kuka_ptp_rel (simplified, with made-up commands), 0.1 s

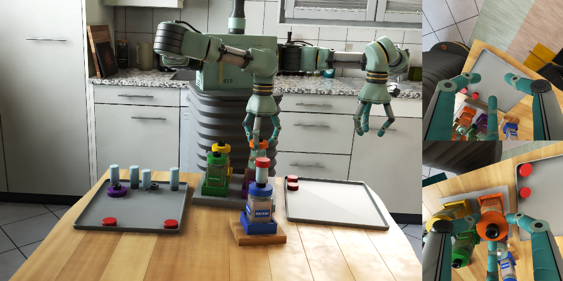R joints 101 14 -103 111 -109 91 -143, 386 0 161, 0 0 -100, 85 52 0, 51, tips 0 -33 146, 29 17 146, -29 17 146. L joints 91 59 -82 107 -129 123 51, 441 334 209, 0 0 -100, 71 71 0, 49, tips 0 33 147, 28 -16 147, -28 -16 146. Torso joints 333. Base. Camera 1587 -380 525, -94 18 -28, 18 98 4

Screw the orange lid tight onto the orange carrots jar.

R: PTP_REL {A1 -0.44, A2 0.11, A3 -0.16, A4 0.31, A5 -0.81, A6 -0.13, A7 2.28}
R: GRIP(36.2)
L: GRIP(48.8)
